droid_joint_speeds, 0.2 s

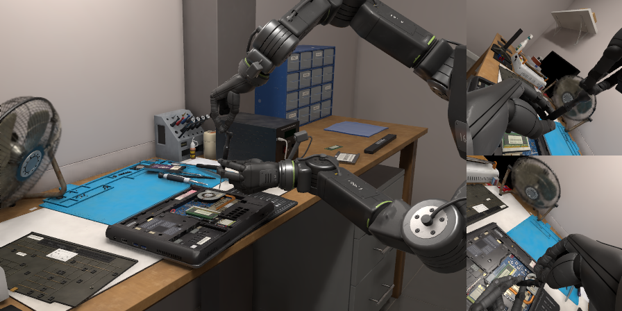R joints 128 24 -130 92 85 -70 100, 605 -157 214, 4 2 -100, 82 -57 2, 0, tips 13 39 103, 20 43 105, 6 44 104, -8 34 53, -18 33 48. L joints 48 -2 -73 81 -42 -65 172, 606 -155 135, 71 -71 0, -71 -71 0, 6, tips 12 -29 105, 21 -46 106, 5 -49 105, -9 -36 47, -18 -35 42. Torso joints 598. Camera 730 846 450, -14 -95 -28, -99 14 0

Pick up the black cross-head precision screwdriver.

[0.07, 0.25, -0.12, 0.53, -0.43, 0.17, 0.54, 1.00, 0.001, 0.011, -0.003, 0.000, 0.000, 0.000, -0.001, -0.007, 0.001, 0.000, 0.000, 0.000, 0.004, 0.000, -0.006, 0.00, 0.00, 0.00, 0.00, 0.00, 0.00, 0.00, 1.00, 0.000, 0.000, 0.000, 0.000, 0.000, 0.000, 0.000, 0.000, 0.000, 0.000, 0.000, 0.000, 0.000, 0.000, 0.000, 0.000]
